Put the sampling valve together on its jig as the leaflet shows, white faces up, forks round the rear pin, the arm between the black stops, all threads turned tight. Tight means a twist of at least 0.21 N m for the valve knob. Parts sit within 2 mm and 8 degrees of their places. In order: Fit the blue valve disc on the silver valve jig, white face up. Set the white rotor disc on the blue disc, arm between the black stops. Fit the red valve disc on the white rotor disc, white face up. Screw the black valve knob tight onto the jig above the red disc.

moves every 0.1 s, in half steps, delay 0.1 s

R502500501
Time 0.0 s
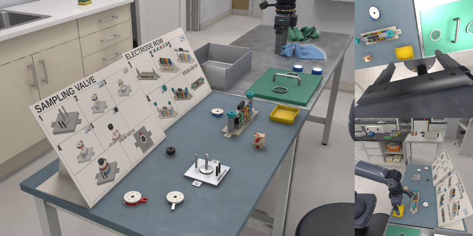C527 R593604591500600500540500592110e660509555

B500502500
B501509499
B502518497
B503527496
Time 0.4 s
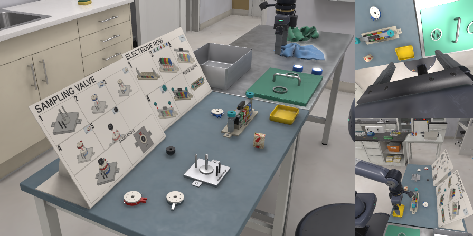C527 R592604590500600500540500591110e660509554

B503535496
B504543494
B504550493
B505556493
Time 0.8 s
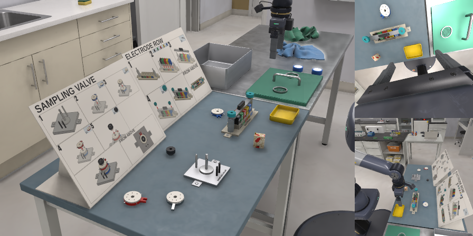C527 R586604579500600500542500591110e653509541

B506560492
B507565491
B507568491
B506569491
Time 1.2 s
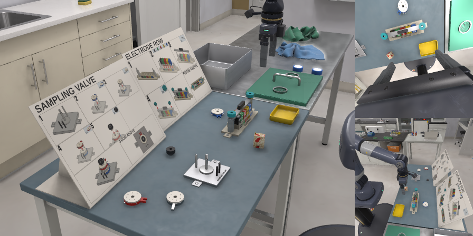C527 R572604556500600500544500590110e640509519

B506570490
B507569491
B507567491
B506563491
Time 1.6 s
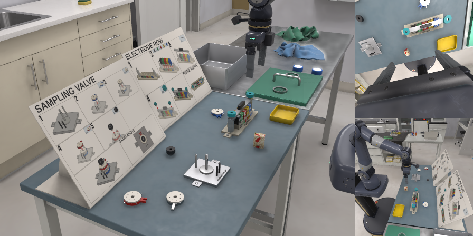C527 R558604533500600500547500588110e625509495

R502498501 B505559492
B505553493
B505547494
B504540495
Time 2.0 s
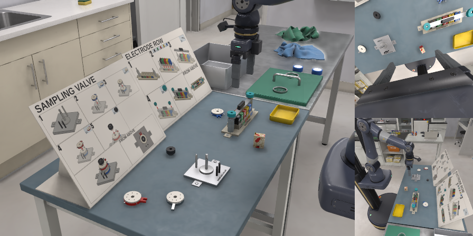C527 R545603514500600501549500587110e611509473

B503532496
B502524497
B501515498
hold
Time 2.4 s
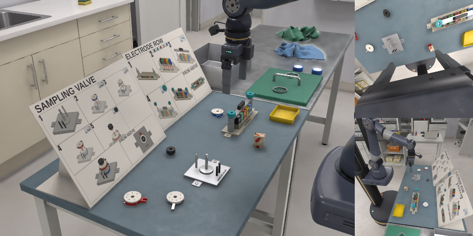C527 R539604504500600501550500587110e603509462

hold
hold
hold
hold
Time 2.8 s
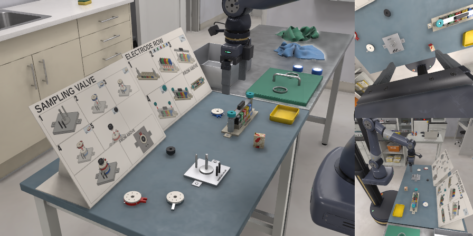C527 R539604504500600500550500587110e602509461

hold
R501500509500492500460
R500500523500480500460
R498500555500454500460
R495498586500428500460
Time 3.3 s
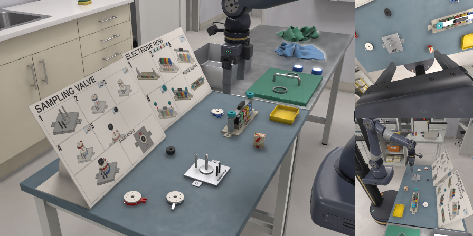C527 R538604506500600500543500590100e601509462

R493500609500408500468
R492502617500402500500
R492514621500396500500
R494534622500396500500
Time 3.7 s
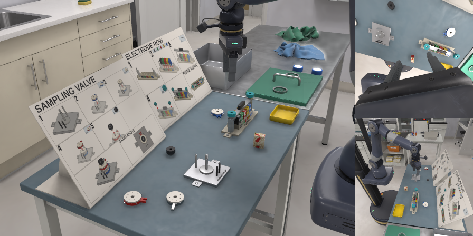C527 R537604528500600500482500598064e594514474

R494564622501396503500
R492590623501394503500
R492606621502396501500
R494614617502400501500
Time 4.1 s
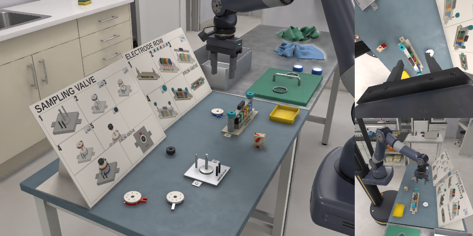C527 R535616554500600499418500557059e584526493

R494612594502418501500
R496610567504440501500
R497604537504466501500
R499592515502486501500
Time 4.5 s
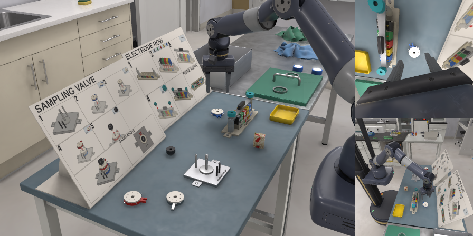C527 R534641575500600499400500499059e577546512

R500560500
R501532498
R501512498
R501504498
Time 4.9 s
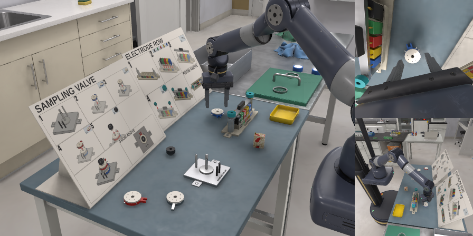C527 R534655577500600500400500493059e575555516

hold
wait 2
R501500498
hold
R503498499
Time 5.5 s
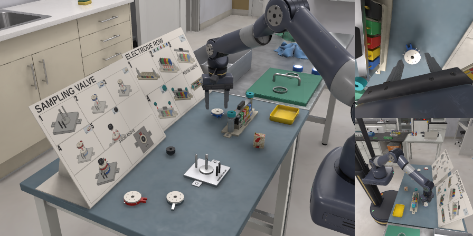C527 R534656577500600500400500493059e575555516

R504498500
R504504500
R505512498
R505518498
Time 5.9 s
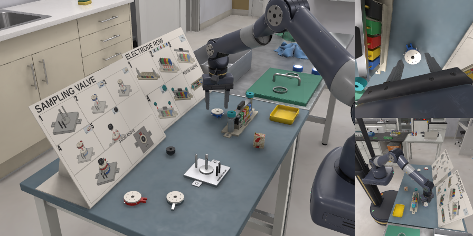C527 R535657577500600500400500493059e575555516

R503522499
R501518498
R501510498
hold
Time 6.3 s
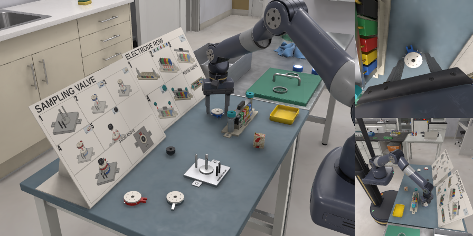C527 R535661577500600500400500493059e574557517

R503500499
R503498499499500502473
hold
hold
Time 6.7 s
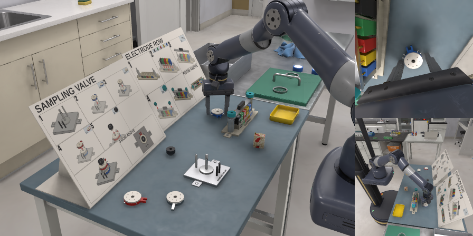C527 R535662577500600500400500493054e574557518

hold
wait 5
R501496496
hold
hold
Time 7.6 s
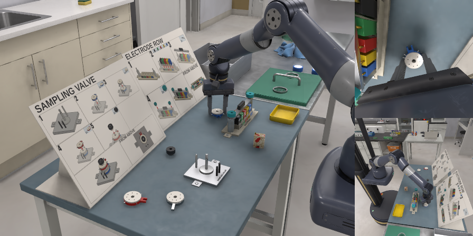C527 R535662577499600500400499493045e575557517

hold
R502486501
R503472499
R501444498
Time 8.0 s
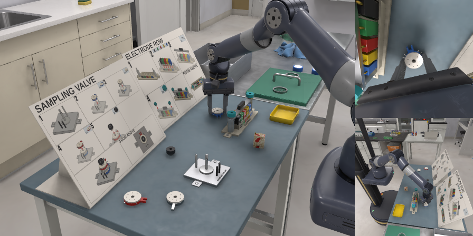C527 R535660577499600500400499493045e575557517

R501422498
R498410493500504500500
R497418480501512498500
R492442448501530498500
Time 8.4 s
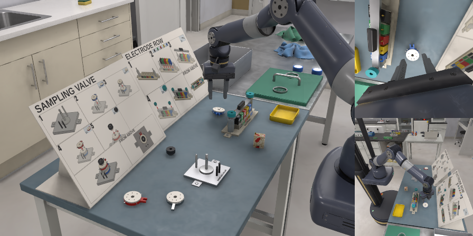C527 R535643576499600500400499495039e577549513

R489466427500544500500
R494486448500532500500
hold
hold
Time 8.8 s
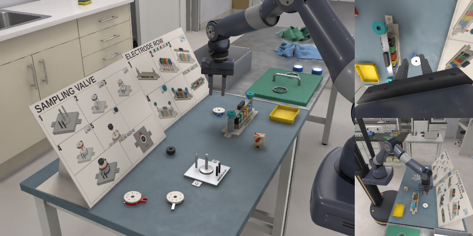C527 R533637565500600501402500518032e578539505

R506504507500500500527
R509514516
R515538534500502500500
R522558545
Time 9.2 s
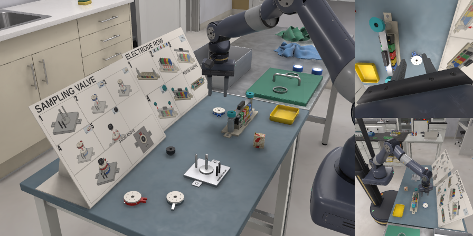C527 R534640568500600501402500518048e578540506

R519568535
R510564519
R503544508
R502522501
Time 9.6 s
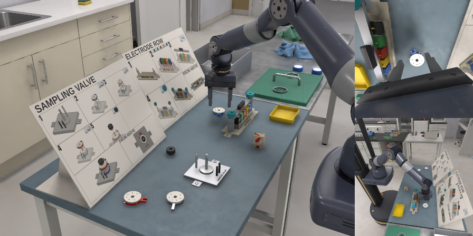C527 R537654574500600500402500519059e577550514

R503508499
R501504498
hold
R501500498
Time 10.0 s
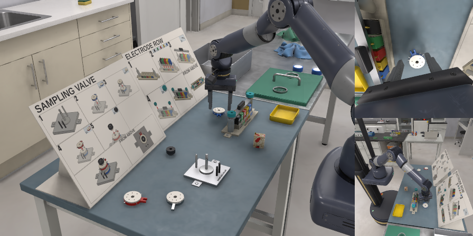C527 R537656575500600500402500519059e576551515

hold
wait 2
R502498507497496501500
R501498515497492501500
R501500520500488500500
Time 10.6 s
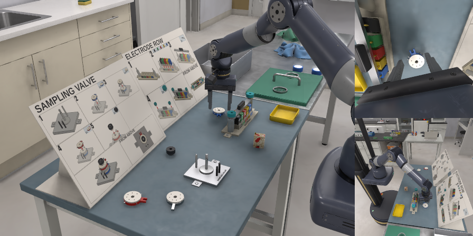C527 R537656576500600499401500517059e576552515

R500502522500486500500
R501514513
R500524504
R501524498
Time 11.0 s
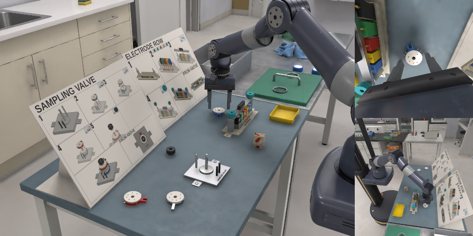C527 R537658579500600499401500510059e576556518

R501516498
hold
R503502499
R503498499502500501473
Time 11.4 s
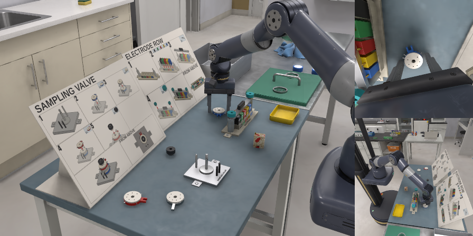C527 R537662579500600499401500510059e575558519

hold
hold
hold
hold
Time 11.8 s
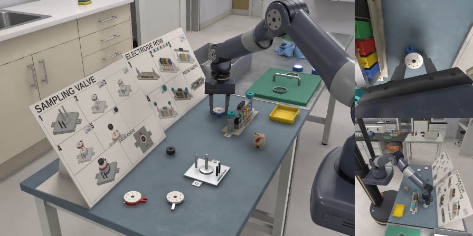C527 R537662579500600500401500510045e576558519

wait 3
R500488500
R500476500
R501450498
R503426497
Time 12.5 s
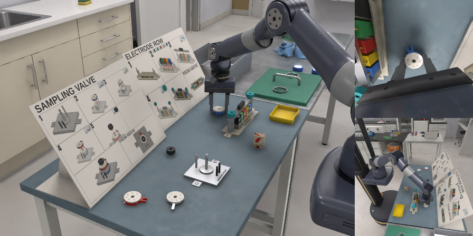C527 R537659580500600500401500510045e576557518

R501414496
R500416489498506499500
R495436464498520499500
R490456436500536500500
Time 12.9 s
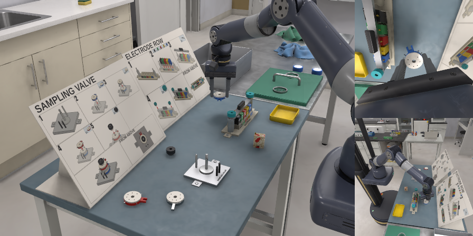C527 R537643579500600500401500512045e578548514

R485478409500550500500
R481492392500560500500
R478498383498566499500
R480498383498566499500
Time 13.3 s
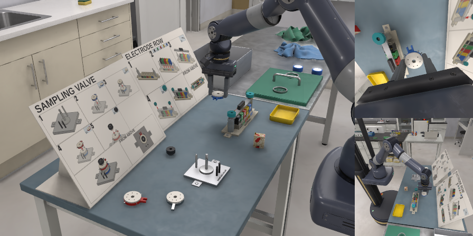C527 R533637561499600500411499546045e578536502

R482496384498566499500
R482496384500566500500
R480498383501566498500
R481498386498566499500
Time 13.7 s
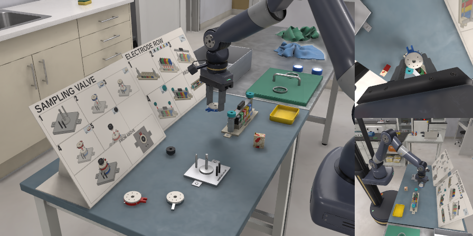C527 R528637535499600500444499583045e578527489

R481498386498566499500
R481498386498566499500
R479498387500566500500
R481498386500566500500
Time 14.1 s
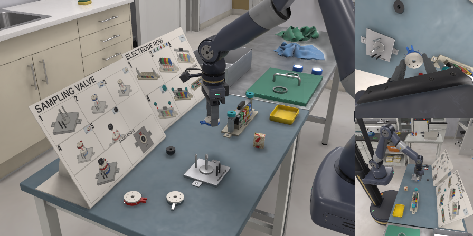C527 R524637510500600500490500600045e577522476

R482498390500562500500
R483502399497560501500
R486512424497546501500
R493520452498528499500
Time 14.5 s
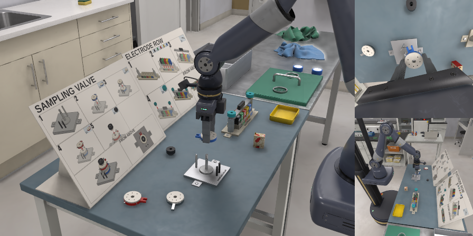C527 R520637489500600501531499595045e576519465

R496518477500514500500
R498512493
R502508501
hold
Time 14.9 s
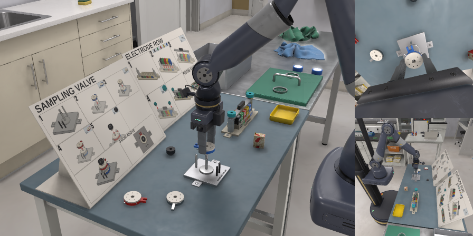C527 R518641480500600500549500587045e573520463

R502502501
hold
hold
hold
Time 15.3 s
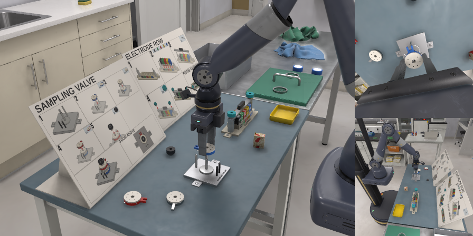C527 R518642480500600500549500587045e572521463

hold
hold
R503498503
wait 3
R502504501
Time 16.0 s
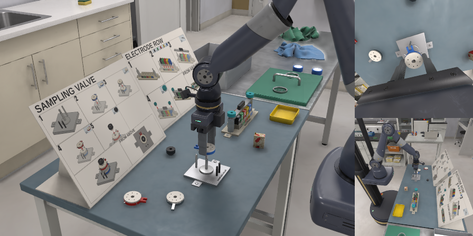C527 R518642480500600500549500587045e572521463

R501508503500502500500
R501512503
R502514501
R503520499
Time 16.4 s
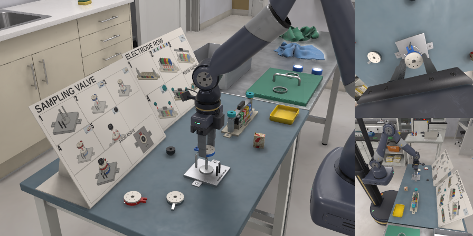C527 R518644481500600500549500587045e571521464

R503528499
R502534501
R502532501
R501530503
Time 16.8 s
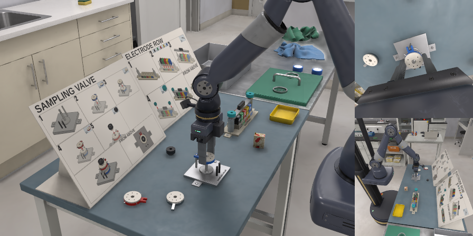C527 R518651480500600500549500587045e568524465

R501528503
R502524501
R502516501
R502508501
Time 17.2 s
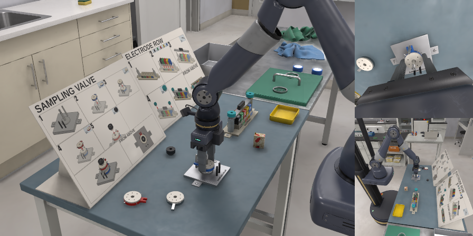C527 R518657480500600500549500587045e564527466

R502502501
hold
hold
R501498503500500500511
hold
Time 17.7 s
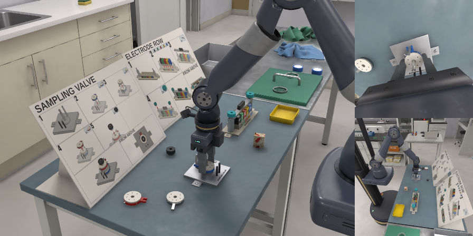C527 R518657480500600500549500587045e563528467

R502496501
R503494499
R503484499
R502470501
